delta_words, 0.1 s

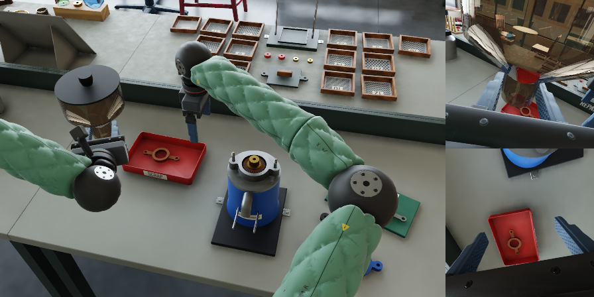R -89 768 832, 0 100 1, -26 1 -96, 102. L -301 646 692, -19 16 97, 98 0 20, 47. Base. Camera 1016, -3 72 69, 100 4 0

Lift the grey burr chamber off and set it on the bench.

R right 44 up 20 near 31 tipaway 0 L up 1 tipaway 0 close 10 B500500500
